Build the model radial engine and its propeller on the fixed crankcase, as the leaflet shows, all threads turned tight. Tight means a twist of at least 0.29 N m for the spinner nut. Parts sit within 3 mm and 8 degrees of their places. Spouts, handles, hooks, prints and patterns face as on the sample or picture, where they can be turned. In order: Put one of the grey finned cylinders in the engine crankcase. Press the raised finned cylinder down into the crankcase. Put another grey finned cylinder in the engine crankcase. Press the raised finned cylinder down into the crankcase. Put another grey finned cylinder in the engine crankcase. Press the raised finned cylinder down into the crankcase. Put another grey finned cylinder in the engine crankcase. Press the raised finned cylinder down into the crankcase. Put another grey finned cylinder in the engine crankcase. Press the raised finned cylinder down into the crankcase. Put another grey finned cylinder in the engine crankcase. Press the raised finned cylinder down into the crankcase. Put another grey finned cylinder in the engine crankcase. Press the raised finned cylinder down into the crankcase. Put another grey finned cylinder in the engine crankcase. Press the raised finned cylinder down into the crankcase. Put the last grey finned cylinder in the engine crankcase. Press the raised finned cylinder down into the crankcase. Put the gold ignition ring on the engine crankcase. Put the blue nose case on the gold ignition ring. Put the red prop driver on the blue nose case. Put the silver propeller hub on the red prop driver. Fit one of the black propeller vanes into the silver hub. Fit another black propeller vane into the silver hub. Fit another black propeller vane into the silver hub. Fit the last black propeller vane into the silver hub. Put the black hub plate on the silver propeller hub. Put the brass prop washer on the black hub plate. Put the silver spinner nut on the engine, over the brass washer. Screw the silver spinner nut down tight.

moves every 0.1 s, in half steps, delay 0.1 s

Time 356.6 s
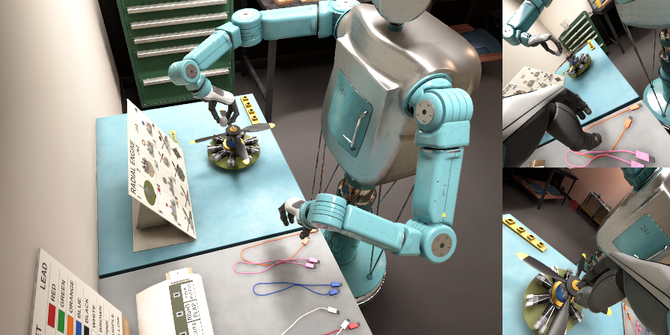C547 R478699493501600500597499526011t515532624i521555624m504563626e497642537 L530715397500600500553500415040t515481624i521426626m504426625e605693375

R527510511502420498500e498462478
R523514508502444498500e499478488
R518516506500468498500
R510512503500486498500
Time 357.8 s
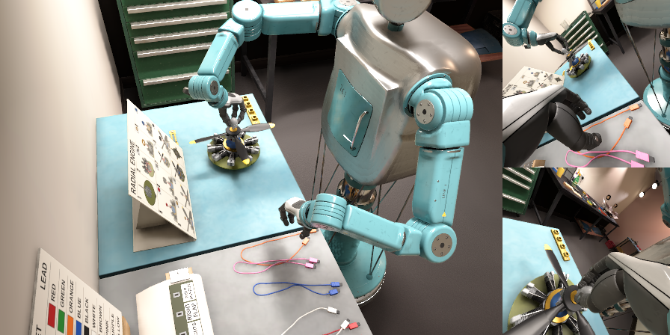C547 R484703495506600501569495572012t516533624i522556624m503563626e496635533 L530714397500600500553500415040t515481624i521426626m504426625e605693375

R496502504497500494500t499510497
R498500502498500496500m502491496
R500500500t499510497
Rt499509497
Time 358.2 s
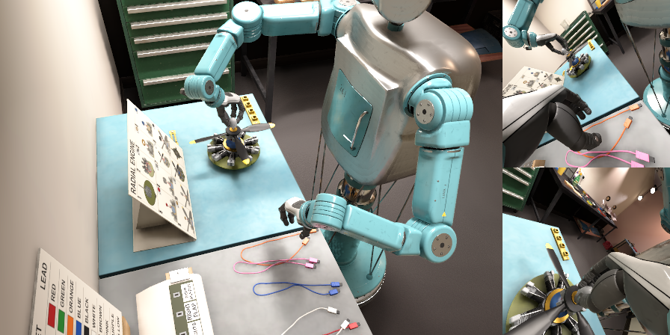C547 R484703495510599499569494572012t516532624i521556625m503563626e496636533 L530714397500600500553500415040t515481624i521426626m504426625e605693375

hold
hold
R500504500i500499499
R500508500
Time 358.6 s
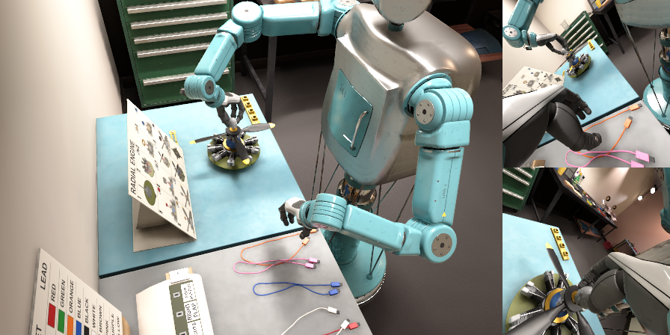C547 R484703495510599499569494572013t515532624i521556625m504563626e496636533 L530714397500600500553500415040t515481624i521426626m504426625e605693375

R500510500m500491497
R500510500
R500510500
R500510500
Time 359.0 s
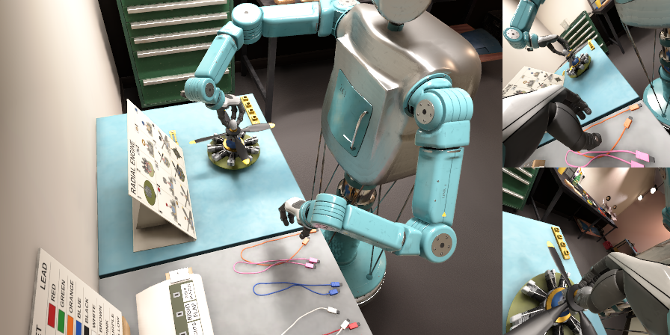C547 R484705495510599499569494572013t515532624i521556624m503563626e496637533 L530714397500600500553500415040t515481624i521426626m504426625e605693375

hold
hold
R500502500500510500500t499510497m501489495
R500504502500524500500t499512497i500497500
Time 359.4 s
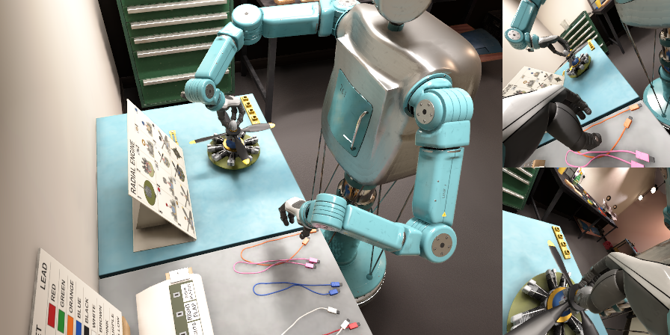C547 R484706495510600499569494572013t515532624i521556624m503563626e496638533 L530714397500600500553500415040t515481624i521426626m504426625e605693375

R502504502500546500500
R504502502500568500500t500513496e500504538
R506504503500592500500i499498499m501488495
R508504503500612500500e510504589
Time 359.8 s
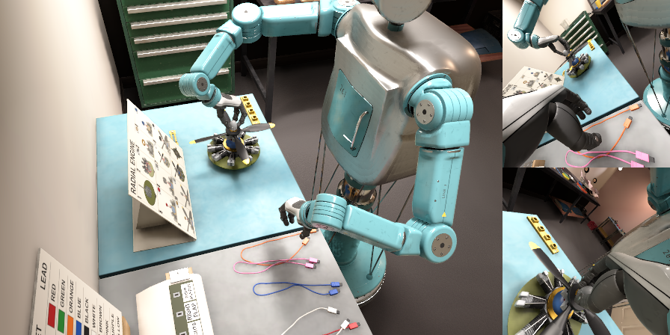C547 R484706496508600496591494540012t515533624i522555625m503563626e496639537 L530715397500600500553500415040t515481624i521426626m504426625e605693375

R510504501498622500500e520502610
R508502499498622500500e531500619
R506502497500622500500e539498616
R505504494500622500500
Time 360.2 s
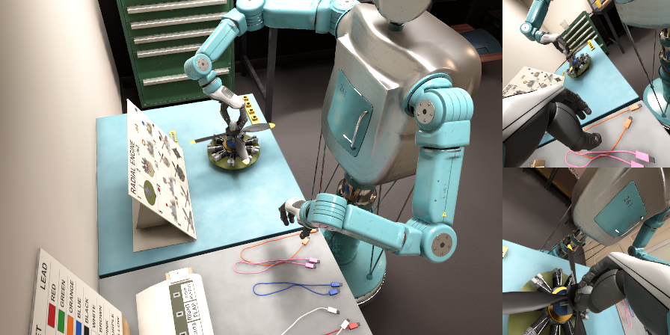C547 R486706496501600491590495457012t515533624i521556625m503563626e500639559 L531714397500600500553500415040t515481624i521426626m504426625e605693375

R503504492498618500500e549484595
R501504494498610500500e543474572
R499502494498590500500t498511497
R497502494498566500500e518470526
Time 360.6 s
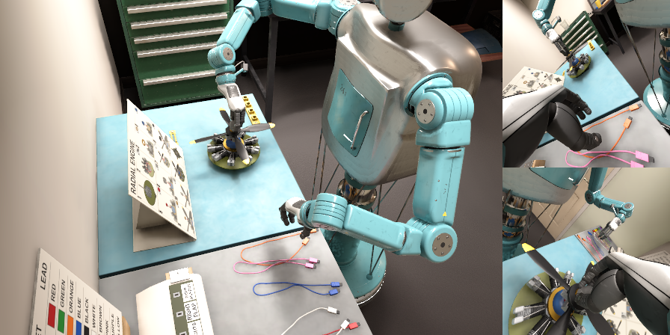C547 R487706495494600493531495405012t516533624i521556625m503563626e509636578 L531714397500600500553500415040t515481624i521426626m504426625e605693375

R496502496498552500500
R494502497498548502500e502462500
R496504498498546500500
R496504498500548500500
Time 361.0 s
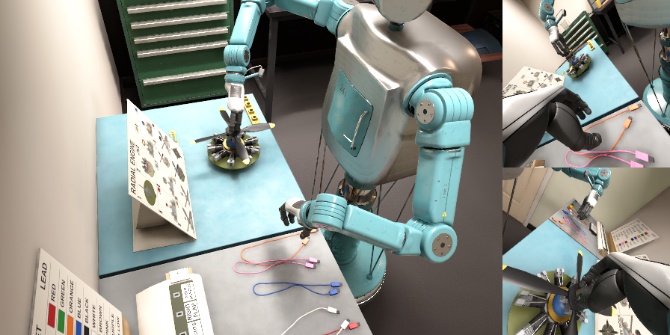C547 R487706494491599495494494400012t515532624i521556625m503563626e511629581 L531714397500600500553500415040t515481624i521426626m504426625e605693375

R496504498500552500500
R494502497500554500500
R494502497500556500500
R492504497500562502500
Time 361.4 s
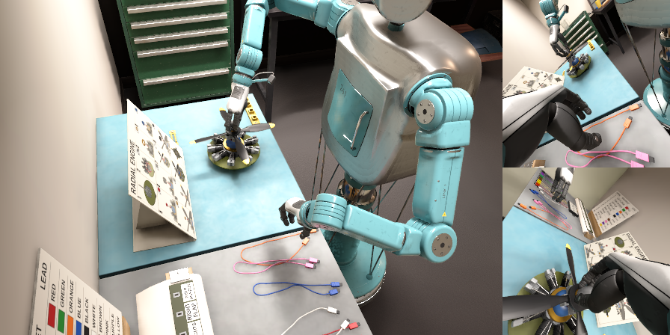C547 R487706493491600498458495409012t515532624i521556624m503563626e512632583 L531714397500600500553500415040t515481624i521426626m504426625e605693375

R490504497500584502500e477536468
R488502497500608502500e458538436
R486502499500620502500e447536403
R486502501500624502500e450542389
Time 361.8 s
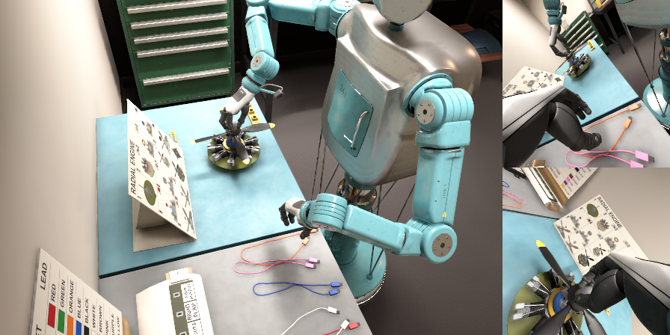C547 R486706492492600504412495453012t515532624i521556624m503563626e507639575 L531714397500600500553500415040t515481624i521426626m504426625e605693375

R486502503500624502500t498513496e461542382
R489502505502620502500e469520385
R491502505502604502500e475486399
R493502505502586502500e482464420
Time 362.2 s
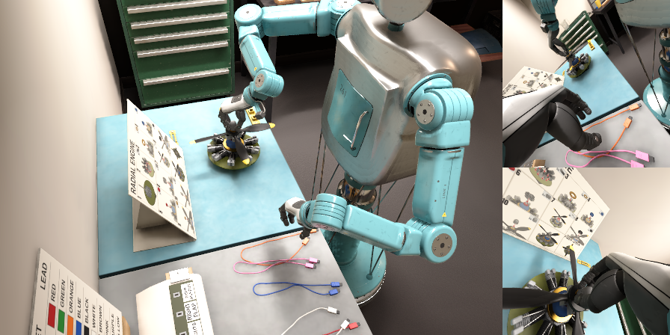C547 R484706492498600509407495536012t515531624i521555624m503562626e499646552 L530715397500600500553500415040t515481624i521426626m504426625e605693375

R495500506502558500500e489462447
R497500506502534500500e495474467
R500502504502516500500
hold
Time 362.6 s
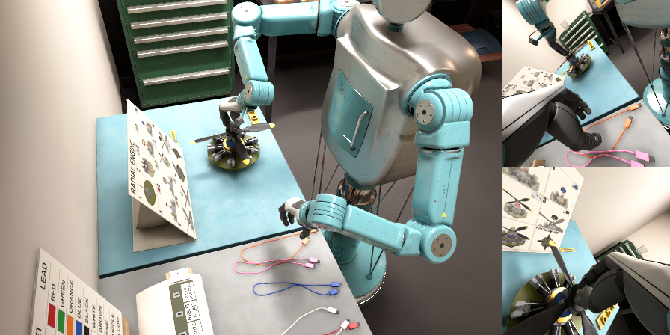C547 R484706492501600510427494568012t515531624i521555624m503562626e496639540 L530714397500600500553500415040t515481624i521426626m504426625e605693375

hold
R500502504500500500500t498511497i500499500m501492496
Rt499504499m500497499
Rt500499500i500501500m500501500
Rt500499500i500502500m500501500
Rt500498500i500503500m500502500
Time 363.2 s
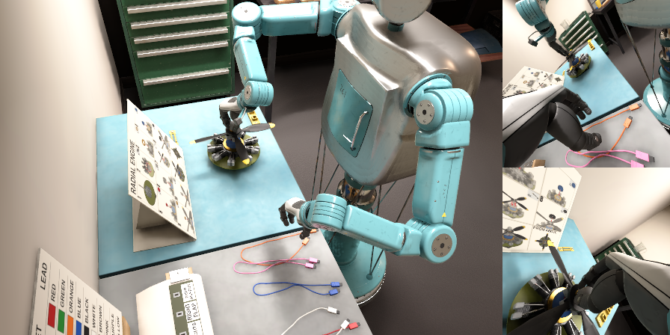C547 R484706493501600510428494569014t515530624i521555624m503563626e496639539 L530714397500600500553500415040t515481624i521426626m504426625e605693375

Rt500498500i500503500m500503500
Rt500495500i500508500m500505500
R500500500t500495500i500512501
Ri500509501m501503500
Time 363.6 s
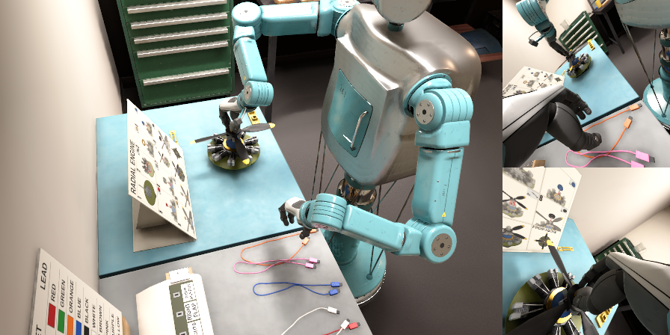C547 R484706493501599510428494569022t515526625i521560624m503566626e496639539 L530714397500600500553500415040t515481624i521426626m504426625e605693375

Rt500500499
R500500500498498500500t500501500
R504498504492490503500e500482520
R509496509485476507500e500464538
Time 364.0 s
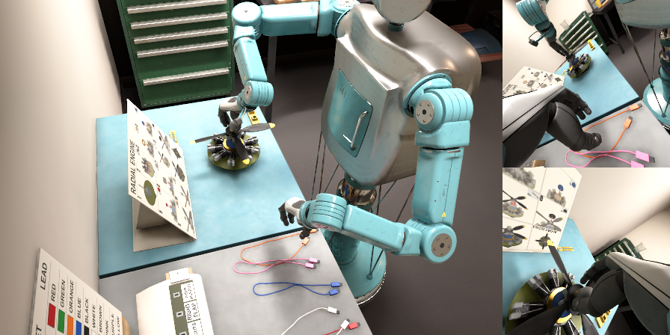C547 R484706493501600510428494569030t515524624i521569625m504569626e496639540 L530714397500600500553500415040t515481624i521426626m504426625e605693375

R509496507488454503500e503464549
R504500502494432499500e508474559
R500500500498408500500
R502500502500390500500
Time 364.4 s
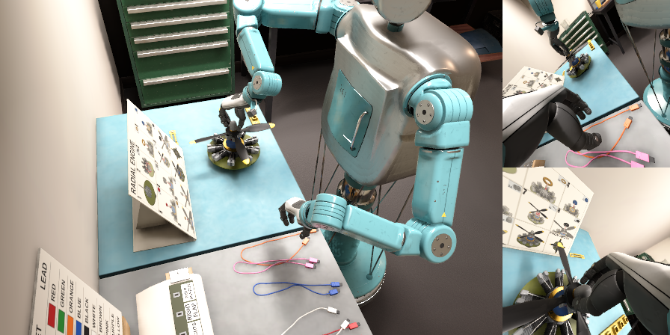C547 R485706494497600501410497543030t515524624i521569625m504569626e497633549 L530714397500600500553500415040t515481624i521426626m504426625e605693375

R502500502500382500500
R502500502500380498500e550478609
R502500502500380498500
R500500502498386500500e535456552
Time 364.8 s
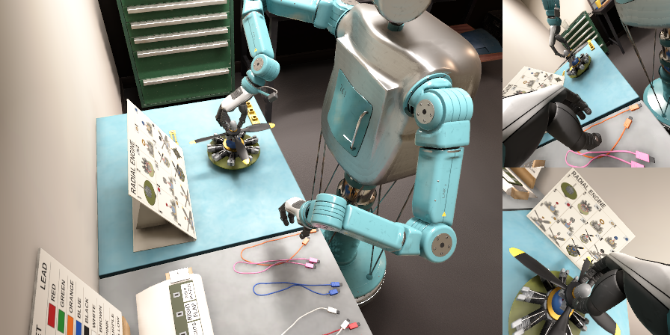C547 R485706494498600500408498462030t515524624i521569625m504569626e505628571 L530714397500600500553500415040t515481624i521426626m504426625e605693375

R498500500496416500500
R496496500498450500500
R498498500500468500500
R500500502500470500500
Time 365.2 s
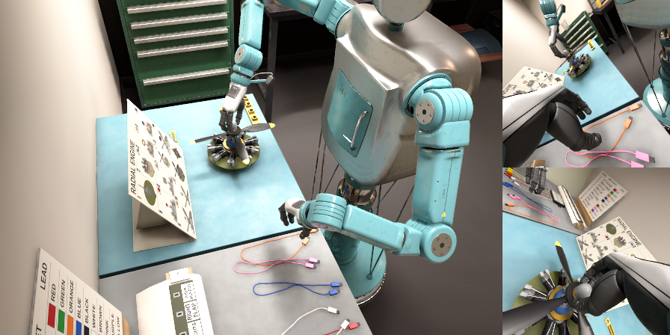C547 R485706494498600498448497415030t515524624i521569625m504569626e509620576 L530715397500600500553500415040t515481624i521426626m504426625e605693375

R498500502500470498500e494472477
R498500500500472498500e497486490
R498500500500472500500e497500494
R498500500500470502500
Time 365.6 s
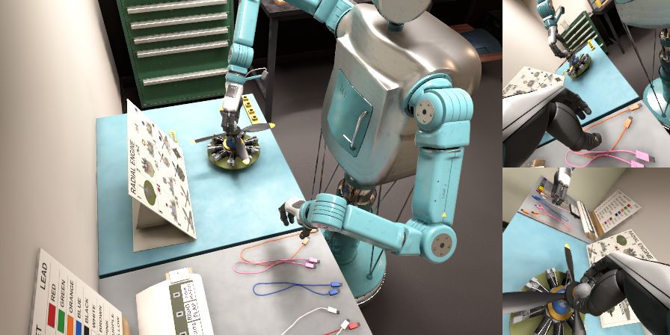C547 R485706494499600497467497406030t515524624i521569625m504569626e508614573 L530714397500600500553500415040t515481624i521426626m504426625e605693375

R500500498500462502500
R502502500500452500500e507584535
R502502504500448498500e505586529
R500500504500448500500e499568508
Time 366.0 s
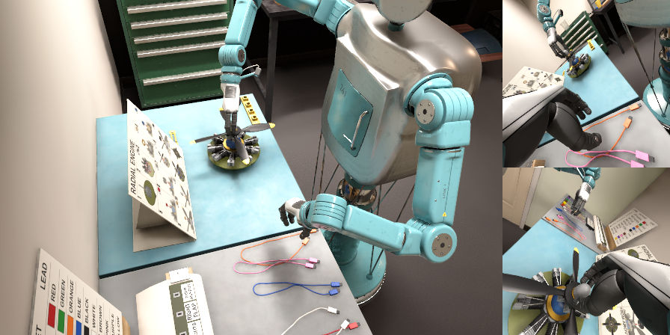C547 R485706494499600497494497400030t515524624i521569625m504569626e509623576 L530714397500600500553500415040t515481624i521426626m504426625e605693375

R500500500500436500500
R498498500500410500500
R498500500500390500500e457524420
R498500498500380500500
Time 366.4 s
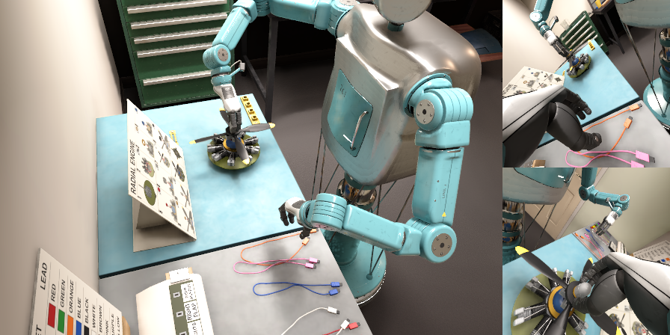C547 R485706495501600498542497409030t515524624i521569625m504569626e506635573 L530714397500600500553500415040t515481624i521426626m504426625e605693375

R498500498500378500500e460510390
R500500500500378500500
R498500500502378502500e477492387
R498500500502378502500
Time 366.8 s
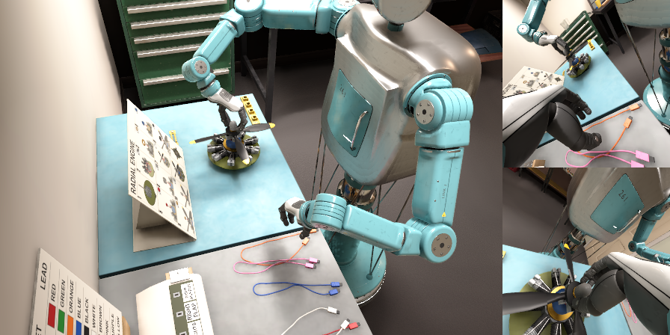C547 R485706494504600498597496474030t515524624i521569625m504569626e498638552 L530715397500600500553500415040t515481624i521426626m504426625e605693375

R496500500502386502500e494482415
R498500502502402502500
R498498502502424502500
R498500500502450502500
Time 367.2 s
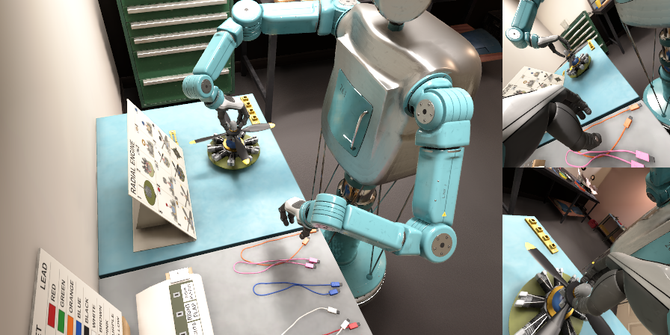C547 R485706494504600501585497552030t515524624i521569625m504569626e496635534 L530714397500600500553500415040t515481624i521426626m504426625e605693375

R498500500502472502500
R498500500502488502500
hold
hold
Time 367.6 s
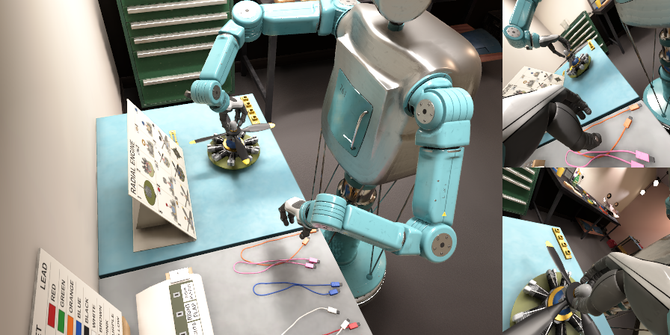C547 R485706494502600502569497572030t515524624i521569625m504569626e496635531 L530715397500600500553500415040t515481624i521426626m504426625e605693375

R500500500500500500500t500505500i500496500m500494500
Ri500495500
Rt500505500i500495500m500494499
Rt500503499i500498499m500498499
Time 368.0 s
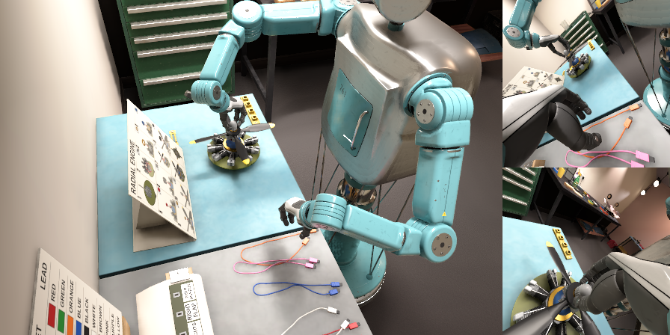C547 R485706494502600503569497572021t515528624i521565625m504564626e496635531 L530714397500600500553500415040t515481624i521426626m504426625e605693375

Rt501514496i499491497m500495498
Rt502526490i499484494m500491496
R500500500500504500500t503531487i499480493m501488495
R502500500500512500500t502525490i499485494m501491496
R502500500500528500500t501519494i499489496m501492497e499498508
R502500500500552500500t501518494
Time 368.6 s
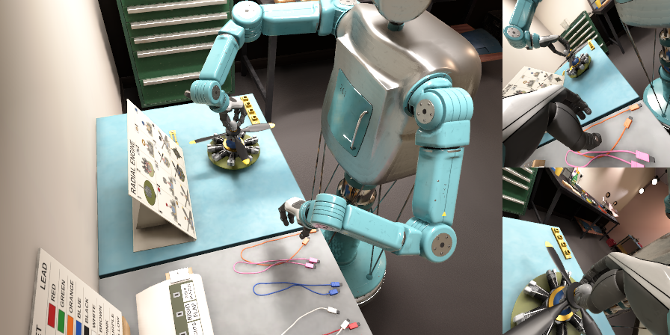C547 R485706494502600503572497570015t516532624i521561625m504563625e496635532 L530714397500600500553500415040t515481624i521426626m504426625e605693375

R502500500498576500500m500493497
R502500500498598500500t501514496i500493498m500494498e502510560
R500500500500614500500
R500500500500620500500t500511497i500494499m500495499e513500596
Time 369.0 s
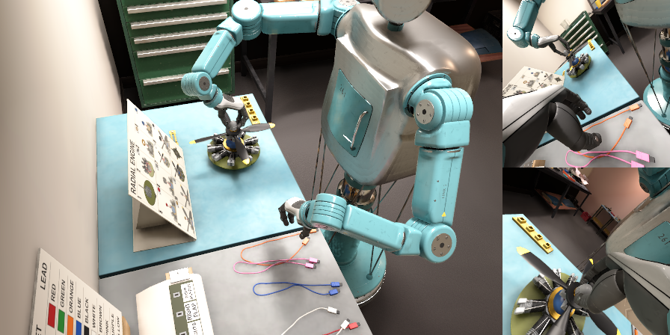C547 R485706495503600501597497524016t516531624i521562624m504563625e496636540 L530714397500600500553500415040t515481624i521426626m504426625e605693375

R500502500500620500500i500493498m500495498
R500502500500620500500t500512497m500494498e530490607
R500502500500620500500t500512496i499492497
R498502500500620502500t500513496
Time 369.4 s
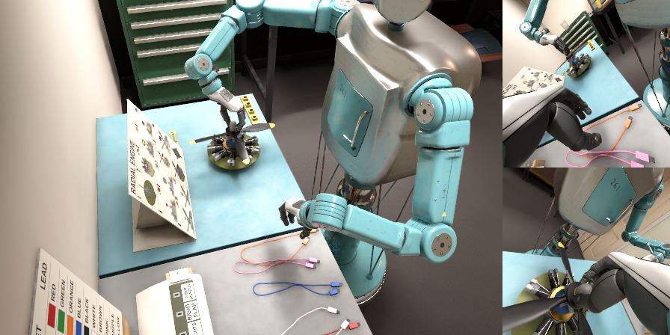C547 R485706495503600499581497441016t516532624i522562625m504563625e500636561 L531714397500600500553500415040t515481624i521426626m504426625e605693375

R498502500498610502500t500512497e543472580
R498500500498584502500t500513496i499491498
R496500500500560502500t500514495i499491497m501493497
R496502500500550502500
